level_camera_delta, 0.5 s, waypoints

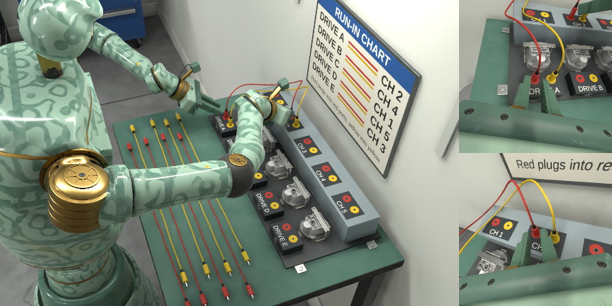R 169 936 1094, 53 59 61, 76 0 -65, 18. L -37 980 1161, 80 60 9, 10 1 -99, 18. Base. Camera 1052, 0 71 70, 100 0 0

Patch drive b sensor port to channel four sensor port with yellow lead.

R459398434461480507500 L446454498521525534500 B500500500
